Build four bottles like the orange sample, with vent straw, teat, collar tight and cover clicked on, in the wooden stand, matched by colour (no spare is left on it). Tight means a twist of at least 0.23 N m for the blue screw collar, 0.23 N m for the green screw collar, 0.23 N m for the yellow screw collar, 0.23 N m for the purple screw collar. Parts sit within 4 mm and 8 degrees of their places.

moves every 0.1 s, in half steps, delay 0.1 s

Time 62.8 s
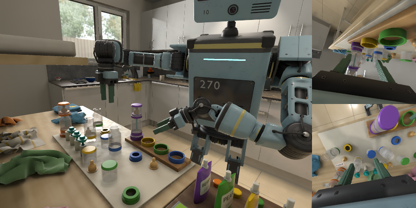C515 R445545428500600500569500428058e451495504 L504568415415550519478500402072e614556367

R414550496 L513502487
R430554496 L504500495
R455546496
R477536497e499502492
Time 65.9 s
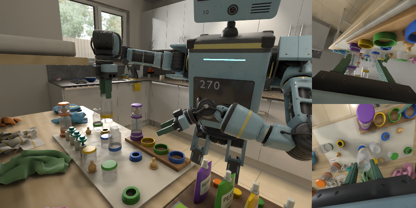C515 R453535412500600500569500428035e449491489 L507568413415550519478500402072e618555364

R593492456e503482447
R594512477e503494464
R590530505e500506484
R580548524e498514499
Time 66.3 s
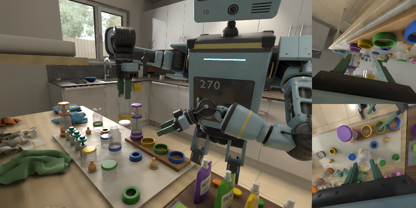C515 R473535406499600500569501428035e450488478 L507568413415550519478500402072e618555364

R573566534e496524505
R565566533e497520508
R559562531
R546546523
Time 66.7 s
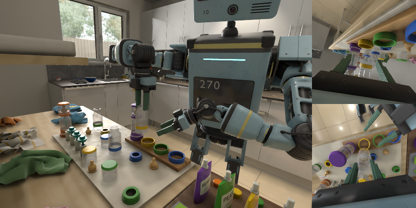C515 R489548413499600500569501428035e450492478 L507568413415550519478500402072e618555364

R529532515
R514516508
hold
R500500500498500499500
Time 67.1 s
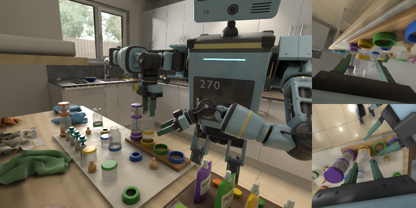C515 R494554416500600500569501428035e450494477 L507568413415550519478500402072e618555364

hold
hold
R498512499
R498524499502500501500
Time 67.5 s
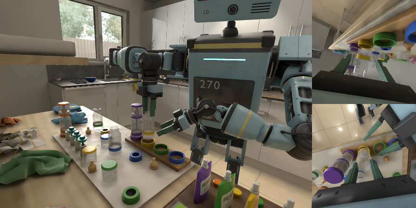C515 R494554416500600500569500428035e450495478 L507568413415550519478500402072e618555364

R498528499
R500528500
R502524501
R500518500
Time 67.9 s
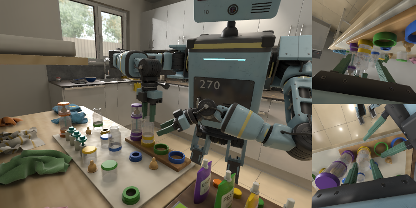C515 R494561416500600501569501428035e450497477 L507568413415550519478500402072e618555364

R500510500
hold
hold
R500500500500500500514
